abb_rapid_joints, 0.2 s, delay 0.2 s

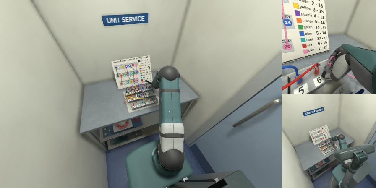R joints 19 48 96 -11 42, 713 -193 41, 41 29 -87, 62 -79 3, 10, tips 18 29 107, 18 65 108, 6 44 74. Torso joints 639. Base. Head -19 47. Camera 15 147 740, 65 -22 -73, -32 -95 0
MoveAbsJ [19.3,47.7,95.6,-10.9,42.3], vmax, fine, tool0;
g_MoveTo 10.3;
Set_thumb [17.7,29.1,106.6];
Set_index [17.8,65.0,108.1];
Set_middle [6.3,43.7,74.4];
Set_torso [638.7];
Set_base [0.0,0.0,0.0];
Set_head [-18.8,47.0];

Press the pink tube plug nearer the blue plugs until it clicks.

MoveAbsJ [19.3,48.0,95.5,-11.1,42.3], vmax, fine, tool0;
g_MoveTo 5.0;
Set_thumb [17.7,32.1,106.6];
Set_index [17.8,60.0,108.1];
Set_middle [6.3,43.6,74.1];
